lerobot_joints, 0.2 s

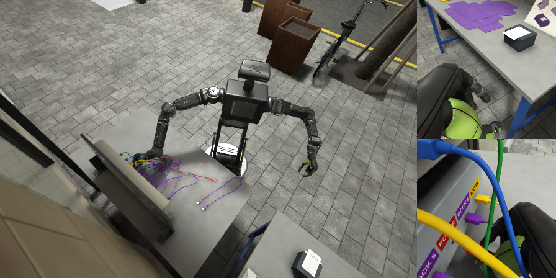R joints 73 62 -102 63 40 -66 159, 519 -663 57, 53 -29 -80, -49 -87 -2, 3, tips 16 34 124, 16 60 125, 7 45 62, -10 43 56, -22 42 51. L joints -43 59 48 122 60 -53 64, 398 458 180, 40 -44 -81, -74 -67 0, 18, tips 15 -24 124, 15 -70 125, 7 -43 74, -10 -41 66, -21 -39 59. Torso joints 457. Base. Camera 1045 -154 1310, -57 -3 -82, -17 98 8
{"right_j1.pos": 72.6, "right_j2.pos": 62.2, "right_j3.pos": -101.9, "right_j4.pos": 62.8, "right_j5.pos": 39.5, "right_j6.pos": -65.5, "right_j7.pos": 159.4, "right_grip.pos": 4, "right_thumb_x.pos": 15.5, "right_thumb_y.pos": 34.0, "right_thumb_z.pos": 124.0, "right_index_x.pos": 15.6, "right_index_y.pos": 59.5, "right_index_z.pos": 125.5, "right_middle_x.pos": 6.7, "right_middle_y.pos": 45.2, "right_middle_z.pos": 62.3, "right_ring_x.pos": -10.2, "right_ring_y.pos": 42.9, "right_ring_z.pos": 55.6, "right_little_x.pos": -22.1, "right_little_y.pos": 42.1, "right_little_z.pos": 50.9, "left_j1.pos": -43.3, "left_j2.pos": 58.6, "left_j3.pos": 48.2, "left_j4.pos": 121.5, "left_j5.pos": 60.4, "left_j6.pos": -52.6, "left_j7.pos": 64.2, "left_grip.pos": 19, "left_thumb_x.pos": 15.2, "left_thumb_y.pos": -23.9, "left_thumb_z.pos": 124.3, "left_index_x.pos": 15.2, "left_index_y.pos": -70.0, "left_index_z.pos": 125.4, "left_middle_x.pos": 6.5, "left_middle_y.pos": -43.5, "left_middle_z.pos": 73.9, "left_ring_x.pos": -9.7, "left_ring_y.pos": -40.7, "left_ring_z.pos": 66.2, "left_little_x.pos": -21.0, "left_little_y.pos": -39.1, "left_little_z.pos": 59.4, "t1.pos": 456.7, "forward.pos": 0.0, "left.pos": 0.0, "turn_left.pos": 0.0}

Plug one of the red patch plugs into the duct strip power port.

{"right_j1.pos": 72.2, "right_j2.pos": 60.2, "right_j3.pos": -101.6, "right_j4.pos": 59.9, "right_j5.pos": 39.4, "right_j6.pos": -66.2, "right_j7.pos": 160.8, "right_grip.pos": 0, "right_thumb_x.pos": 16.3, "right_thumb_y.pos": 48.0, "right_thumb_z.pos": 119.2, "right_index_x.pos": 17.7, "right_index_y.pos": 45.2, "right_index_z.pos": 120.4, "right_middle_x.pos": 6.6, "right_middle_y.pos": 45.0, "right_middle_z.pos": 62.8, "right_ring_x.pos": -10.4, "right_ring_y.pos": 43.1, "right_ring_z.pos": 55.2, "right_little_x.pos": -21.8, "right_little_y.pos": 42.1, "right_little_z.pos": 51.0, "left_j1.pos": -43.3, "left_j2.pos": 58.7, "left_j3.pos": 48.2, "left_j4.pos": 121.5, "left_j5.pos": 60.4, "left_j6.pos": -52.6, "left_j7.pos": 64.2, "left_grip.pos": 18, "left_thumb_x.pos": 15.4, "left_thumb_y.pos": -23.9, "left_thumb_z.pos": 124.2, "left_index_x.pos": 15.1, "left_index_y.pos": -70.1, "left_index_z.pos": 125.3, "left_middle_x.pos": 6.5, "left_middle_y.pos": -43.5, "left_middle_z.pos": 74.0, "left_ring_x.pos": -9.7, "left_ring_y.pos": -40.7, "left_ring_z.pos": 66.3, "left_little_x.pos": -21.6, "left_little_y.pos": -39.1, "left_little_z.pos": 59.5, "t1.pos": 456.7, "forward.pos": 0.0, "left.pos": -0.1, "turn_left.pos": 0.0}
